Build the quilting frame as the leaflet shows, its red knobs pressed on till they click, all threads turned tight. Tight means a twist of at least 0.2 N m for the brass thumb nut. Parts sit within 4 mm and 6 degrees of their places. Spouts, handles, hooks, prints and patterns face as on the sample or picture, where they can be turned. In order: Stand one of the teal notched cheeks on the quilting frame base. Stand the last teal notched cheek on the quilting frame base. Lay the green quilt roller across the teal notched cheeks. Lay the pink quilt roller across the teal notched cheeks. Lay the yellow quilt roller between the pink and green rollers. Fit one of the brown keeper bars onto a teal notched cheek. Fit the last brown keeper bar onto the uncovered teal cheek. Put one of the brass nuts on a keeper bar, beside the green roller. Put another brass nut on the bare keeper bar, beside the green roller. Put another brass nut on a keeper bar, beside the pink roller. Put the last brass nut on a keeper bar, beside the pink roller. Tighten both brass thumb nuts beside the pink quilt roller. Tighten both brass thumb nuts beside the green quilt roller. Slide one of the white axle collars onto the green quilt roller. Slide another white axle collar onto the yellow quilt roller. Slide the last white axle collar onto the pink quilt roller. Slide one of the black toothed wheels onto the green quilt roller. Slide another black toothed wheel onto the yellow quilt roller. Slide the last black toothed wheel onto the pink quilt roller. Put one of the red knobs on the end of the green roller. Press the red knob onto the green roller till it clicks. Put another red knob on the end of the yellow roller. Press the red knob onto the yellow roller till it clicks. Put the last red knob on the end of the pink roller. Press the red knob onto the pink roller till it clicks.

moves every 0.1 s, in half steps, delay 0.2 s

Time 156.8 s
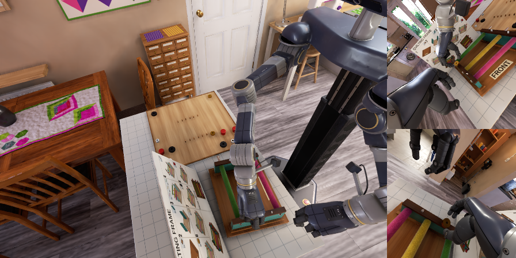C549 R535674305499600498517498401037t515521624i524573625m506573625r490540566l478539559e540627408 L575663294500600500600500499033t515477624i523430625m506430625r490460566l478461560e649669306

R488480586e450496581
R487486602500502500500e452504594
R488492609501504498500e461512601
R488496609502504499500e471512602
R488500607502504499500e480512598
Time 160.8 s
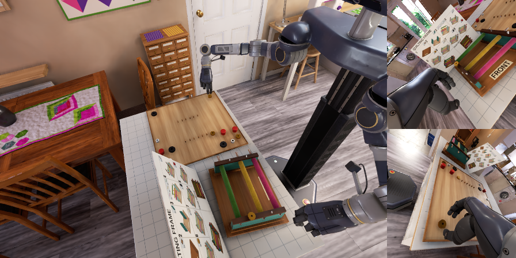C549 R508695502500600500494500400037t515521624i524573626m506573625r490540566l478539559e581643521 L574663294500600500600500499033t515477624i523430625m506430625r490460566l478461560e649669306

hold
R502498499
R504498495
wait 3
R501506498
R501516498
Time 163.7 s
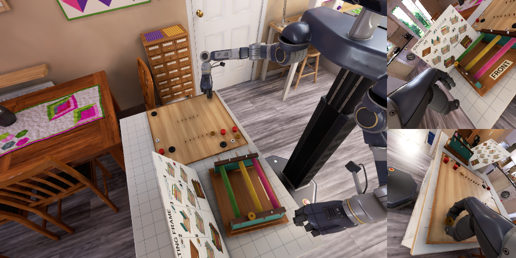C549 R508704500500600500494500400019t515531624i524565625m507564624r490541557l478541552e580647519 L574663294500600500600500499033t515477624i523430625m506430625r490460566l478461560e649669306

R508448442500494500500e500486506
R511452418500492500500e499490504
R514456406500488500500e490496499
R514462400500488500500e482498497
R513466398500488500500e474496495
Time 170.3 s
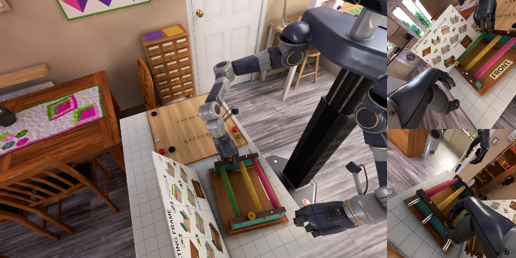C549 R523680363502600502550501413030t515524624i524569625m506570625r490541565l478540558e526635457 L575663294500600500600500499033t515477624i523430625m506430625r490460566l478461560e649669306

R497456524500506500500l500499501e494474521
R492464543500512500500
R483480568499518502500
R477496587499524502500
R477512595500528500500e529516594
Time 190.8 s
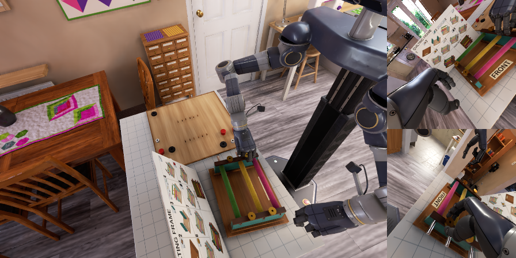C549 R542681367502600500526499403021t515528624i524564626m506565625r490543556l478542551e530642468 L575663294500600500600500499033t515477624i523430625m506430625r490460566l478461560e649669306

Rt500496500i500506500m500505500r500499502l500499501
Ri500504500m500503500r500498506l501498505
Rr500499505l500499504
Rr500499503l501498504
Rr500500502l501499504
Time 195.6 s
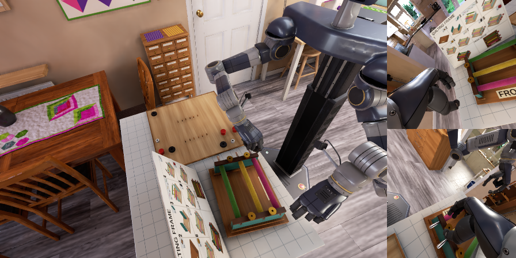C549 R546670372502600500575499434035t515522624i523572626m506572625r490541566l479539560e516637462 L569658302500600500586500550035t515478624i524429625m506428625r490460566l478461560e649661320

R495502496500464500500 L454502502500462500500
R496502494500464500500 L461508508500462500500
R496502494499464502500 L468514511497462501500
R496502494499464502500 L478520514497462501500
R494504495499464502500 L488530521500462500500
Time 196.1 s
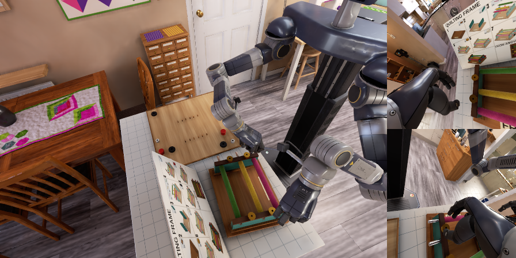C549 R544671369501600500594499467035t515522624i523572626m506572625r490541566l479539560e518633449 L555660302500600500560500580035t515478624i524429625m506428625r490460566l478461560e633656316

R494506495500464500500 L497540525500464500500
R496510494500466500500e514486458 L505552522500470500500e495526520
R498516495499470502500e514488462 L510560520500478500500e508530520
R499520497499480502500e510496474 L509550513500488500500
R499520502 L505532507
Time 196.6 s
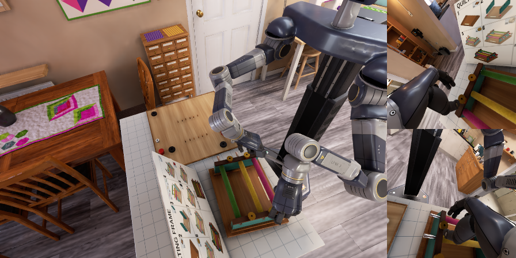C549 R543674367500600500600500499035t515522624i523572626m506572625r490541566l479539560e522631438 L554672307500600500533500594035t515478624i524429625m506428625r490460566l478461560e629662321

R500512504 L503514504
R500504504
hold
hold
R501504503 L499502502
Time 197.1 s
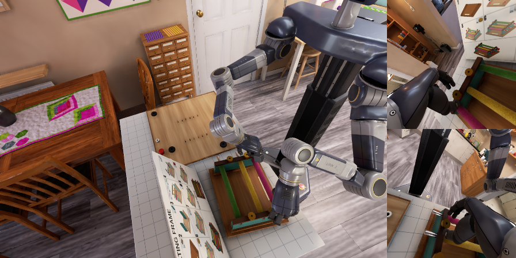C549 R542677367500600500600500502035t515522624i523572626m506572625r490541566l479539560e522631437 L554677307500600500532500595035t515478624i524429625m506428625r490460566l478461560e631664323

R501508503 L499508502
R500514504 L500514504
R502516505t500505500i500494500m500496500 L500516504t500495500i500503500m500504500
R502514505m500495500 L501514503i500509500m500510500
R501510503t500505500i500493500m500495500 L501508503t500495500i500504500m500504500
Rt500504500i500495500m500495500 L501504503t500496500i500504500m500505500
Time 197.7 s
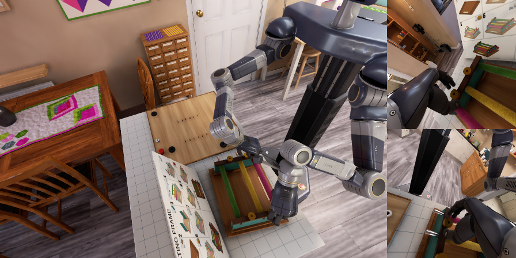C549 R542680367500600500600500502031t515524624i523569626m506570625r490541566l479539560e523633438 L554680307500600500532500595031t515476624i524430625m506430625r490460566l478461560e632666324

R501500503500504500500t500504500m500495500 L501500503500504500500t500496500i500503500m500503500
R501500503500522500500t500500499i500498499m501500500 L501498503500522500500t501496499i500502500m500502500
R501500503500546500500t501508498i500494498m500498499r500500499l500500499 L501498503500546500500t501490497i499504499m500504498r500500498l501499498
R502500505500572500500t502516495i499491497m500494497r500500497l501500497e478522572 L501500503500572500500t501483495i499506498m500507497r500500497e558498495
R502498505500594500500t503521493i498489496m499491496 L501500503500594500500t500486496m500506497r500500497l501500497
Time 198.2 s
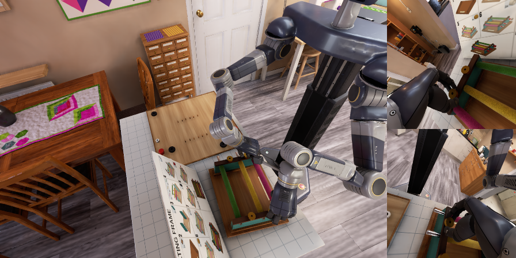C549 R542681367500600500600500490022t515527624i524564626m506565625r490541566l479539560e521636443 L554681307500600500543500590021t516472625i524436625m506436625r490460566l478461560e636667325

R503498504500604500500t504520494r500500497l501501497 L501498503500604500500t500484495m500507497r500500497l501500497
R502498501498604499500i498488497r500500497l501500497e489512582 L502498501501604503500t500483494i499506498m500508497r500500497
R502498501498598499500 L500498500501598503500t499482494i499507498r500500497l500500498
R501498503500592500500r500500497l500500498e500508542 L500498500501592503500r500500497l500500498
R501498503500588500500i498488496r499500497l500500498 L500498500502588501500l500500498
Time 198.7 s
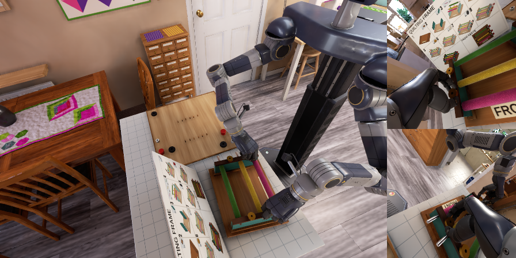C549 R542681367500600500555500416018t514530624i524563626m506563624r491540561l480539555e517640465 L554681307501600500597499523018t517470624i523438625m506436625r490460561l479461555e649663321

R502498501500586500500 L499498502500586500500r500499497l500499498
R501498503500586500500t505518495m500493498r500501498l500501498 L499498502500586500500
R501498503500592500500 L499498502500592500500
R502498501500598500500t505517495i498489496m500494498r500501498 L499498502500598500500t498482494r500499499l500499499e428444469
R502498501502602501500t504516495r499501499l500501499 L498498504500602500500
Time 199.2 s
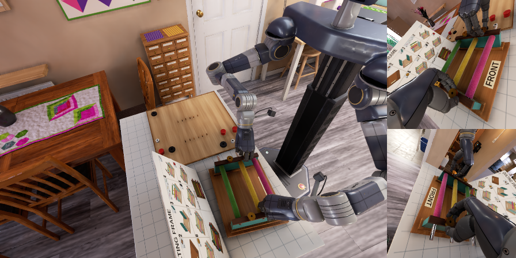C549 R542681367500600500484500401018t514530624i524563626m506563624r490540558l479539553e518642466 L554681307500600500587500451018t517470624i523438625m506436625r490460558l479460553e643655315

R501498503501602503500t504515496i499490497m500495498r499501499 L498496504500602500500
R501498503501586503500t504514496e529508416 L498496504501584498500t497483494r500499499l500499499
R501498503502562501500t503511497i499493498m500497498l500501500 L498496504501562498500t497487496i499505498m500507497
R501498503502534501500t501504499i499498499m500499499l501500500 L497496505500534500500t499496499i500502499m500502499
Rt500499500i499501500m500501500l500499500 L499496506t500501500i500499500m500499500r500501501l500501501
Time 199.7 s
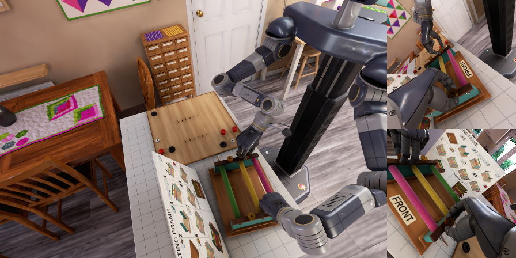C549 R542681367500600499411500455019t515530624i524563626m506563625r490542556l478541551e526647443 L554681307500600500512500401018t517470624i524437625m506436625r490458556l478458551e621640310

Rt500498500i499502500m500502500l500499500 Lt500503500i500498500m500498500
Rt500497500i500503500m500503500 Lt499503500i500497500m500497500
Rt500496500i500504500m500504500 Lt500504500i500497500m500496500
Rt500496500i500505500m500505501r501498503l501500502 Lm500497500
Rr500498506l501499505 Lt499502500i500497500r500500502l501500502
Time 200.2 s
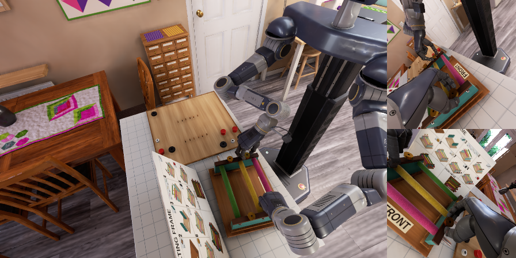C549 R542681367500600500407500464024t514527624i523566626m506565625r490542556l478540551e526647441 L554681307499600500503500400024t517473624i524435625m506434625r490459557l478459552e619640311

Rt501499500 Lt499501500m500499500r500500504l500500503
Rr500500503 Lt498501500r500501503l500501503
Rr500500502l500500502 L501498503i500499500r500501506l500500503
Rr500500502
Rr500500502l500500502 Lr499499503l500500502
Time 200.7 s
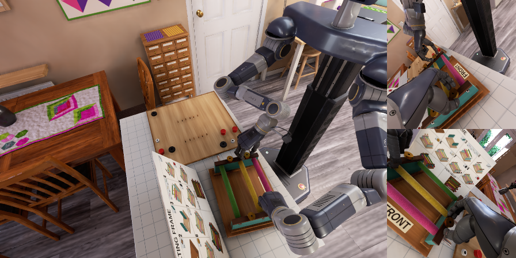C549 R542681367500600500407500464032t515523624i523571626m506570626r490540562l479539556e526647441 L554681307500600500503500400030t516476624i524431625m506430625r490460561l478460555e619640311

Rr500500502 Lr500500502l501501503
Rr500500502l500500502 Lr500500501
Lr500500501l501501502
R500498504l501500501
R498498504500496500500 L503498504500496500500
R498500504500478500500 L503498504500478500500
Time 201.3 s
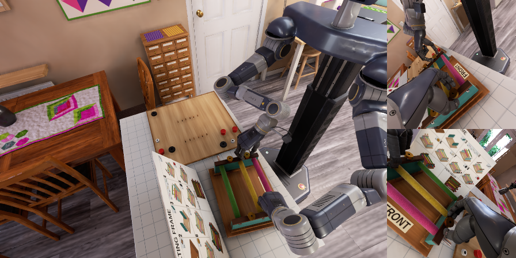C549 R542681367500600500407500464032t515523624i523571626m506570626r490540566l478539559e526647441 L554681307500600500503500400031t515476624i524430625m506430625r490460566l479461559e619639311

R500500504498454499500e478492545 L501500503500456500500e539518497
R500498504498428499500 L501500503498428499500
R501498503500406500500 L502498505498406499500
R503498504500398500500e475482588 L502496505499398502500e585552517
R501498503498400499500 L501498503501400503500
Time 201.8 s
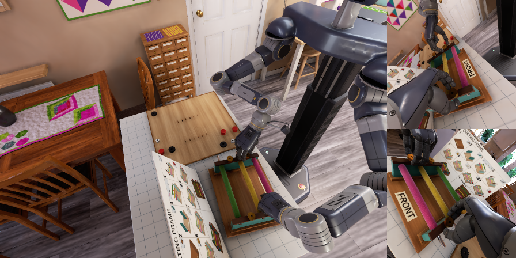C549 R542681367500600500430500429032t515523624i523571626m506570626r490540566l479539559e522646451 L554681307501600500543499410031t515476624i524430625m506430625r490460566l479461560e628644310

R499498502498406499500e481462553 L501498503502406501500
R499498502498412499500 L501498503500412500500
R499498502498416499500 L501498503500416500500
R499498502499416497500 L501498503500416500500
R499498502500414500500 L501500503500414500500
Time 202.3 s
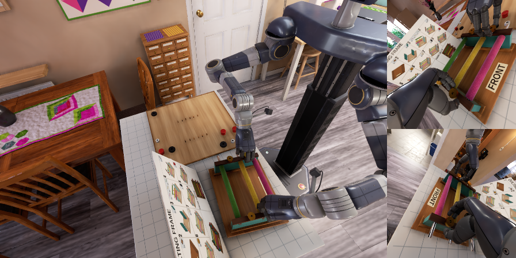C549 R542681367500600500520501402032t515523624i523571626m506570626r490540566l479539559e517638467 L554681307500600500599500485031t515476624i524430625m506430625r490460566l479461560e649659319

R501498503500406500500 L501500503500408500500e490522515
R502498501498398499500 L501498503500400500500
R502498501498396499500 L499498502500396500500
R502500501500396500500t500503500i500495500m501496500e519472402 L500500500500396500500t500498500i500502500m500503500e430504502
R501498503500414500500t500505500i500494500m501494500 L502498501498414499500t500497500i500504500m500504500
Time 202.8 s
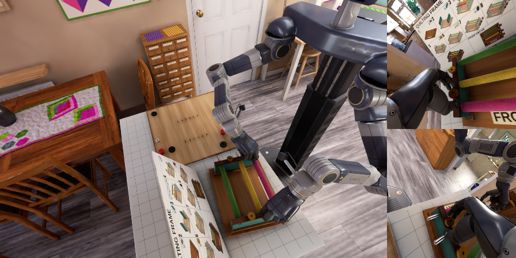C549 R542681367500600500584500446032t515523624i523571626m506570626r490540566l479539559e518638457 L554681308500600500580500560031t515476624i524430625m506430625r490460566l479461560e647664323

R501498503500438500500i500493499 L504498502498436499500t500497500m500504500
R503498504500466500500t500504500m500499499 L503498504498464499500t500497500i500504500m500504500
Rt500504500i500499499 L500498504501490498500i500504500m500504500
R498498504499518502500t500503499i500498499m500497499 L500498504501520498500t500500501
R498500504499544502500t501510497i500495499m499493498r500501498l500500498e483510543 L501500503500544500500t500495499i499501500m500502499r500500499l500500499e537498493
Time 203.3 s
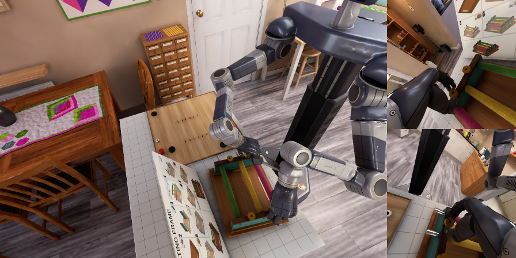C549 R542681367501600500600499502022t515528625i523565625m507566625r490540566l479539559e522633438 L554681307499600500532500595022t515473624i524435625m506436625r490460566l479461560e633665324

R501500503499572502500t501511497i499493499m499492498r500500497 L501500503500570500500t501487497i499504499m500504498r500500497l500500497
R500500504500594500500t502512496i499492498m499491497r500500497l501500497e479524590 L501498503501594498500t502482494i499506497m500506497
R500500504498604499500t502514496m500491497r500500497 L500498504500604500500t501483494i499508497r500500497l501500497
R500500504498604499500t502516495i498491498r500500497l501500498e488510583 L501498503499604502500t501483494i499509497m500507497r500500497l501499498
R499498502500598500500t503518494i498491497m500490496r500500497l500500498 L501498503499598502500t501482494i498511497m500508497r500500497l501499498
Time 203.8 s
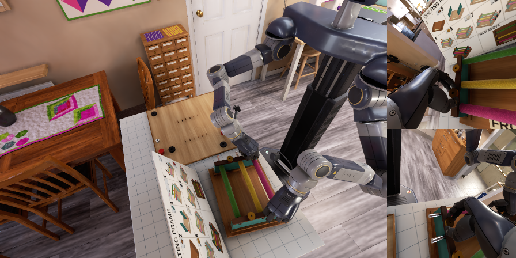C549 R542681367500600501584501445019t515530624i524563625m506564625r490540563l479539557e518637452 L554681307501600501580499560019t516470624i524436625m506438624r490460563l479461557e644665322

R501500503500590500500r500500497l500500498 L501498503500590500500r500500497l500500498
R501500503498586499500l500500498e501504525 L501496503502584501500r500500497l500500498
R501498503500584500500r500501497l500501498 L501496503502584501500
R501498503500586500500 L501498503500586500500t500482494r500499498l500499498
R501500503499590502500 L501498503500590500500
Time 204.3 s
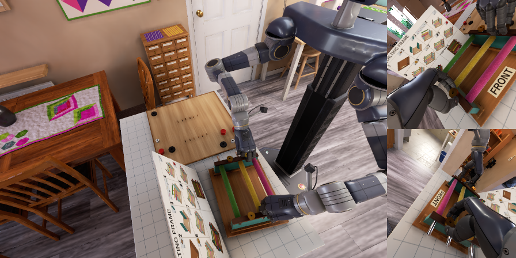C549 R542681367500600500511500401018t515530624i524563625m506563625r490540559l479540554e516638468 L554681307500600500597500477018t516470623i523436625m506438624r490460559l479460553e649658318

R501498503500594500500r500501499l500501499 L501496503500594500500e433452472
R501498503500598500500 L501496503499598502500r500499499l500499499
R499498502500602500500e525512408 L501496503499602502500
R499498502502590501500t502518494r499501499l500501499 L500496504500588500500
R501498503502570501500t502516495m500491497 L500496504500568500500t500484495i499509497m500507497r499499499
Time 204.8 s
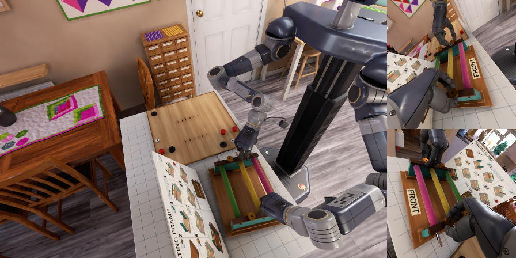C549 R542681367501600500431500427018t515530624i524563625m506563625r490542557l478541552e519642456 L554681307500600500544500410018t515470623i523436625m506438624r490459557l478459552e633647311

R500498504502542501500t501508498i499496499m500496499 L502496505500540500500t500493498i500504499m500503499
Rt500499500i500501500m500501500r501499501l500499501 Lt500501500i500499500m500499500r500501500
Rt500499500i500502500m500502500 Lt500502500i500498500m500498500r501501501
R502498505500500500500t500498500i500503500m500503500 Lt500502500i499497500m500497500
Rt500497500i500504500m500504500 Lt500503500i500496500m500496500
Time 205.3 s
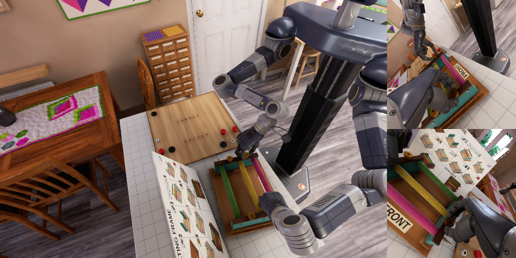C549 R542681367500600500407500463021t515528624i524564625m506564625r490542557l478542551e525644442 L554681307500600501503501400021t516472624i524435625m506437625r490459557l478458551e620639310

R501500503t500497500i500504500 Li500498500m500497500
L501498503500502500500
Rm500502500r499500503l500500502 Lt500501500i500499500m500498500r499500503l500500502
Rt500499500i500501500m500502500r499499503l500500503 Lt500501500m500497500l500502505
Rl500500503 Ll500501503
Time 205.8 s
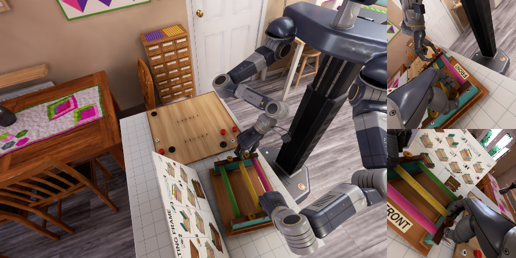C549 R542681367500600500407500464029t515525624i524569625m506568625r491541557l478541552e525644442 L554681307500600501502501400028t515475624i523431625m506433625r491459557l478458551e619639310

Rr500499505l501498504 Lt500501501m500499501r500499504l501502505
Rt500499500r500500505 Lt500501501r500500504
Rl501499503 Li500499500r500499503
R501498503500484500500r500500502 L501500503499484502500r500500502l500500502e515502496
R501498503500462500500l500500502 L501500503499462502500m500499500
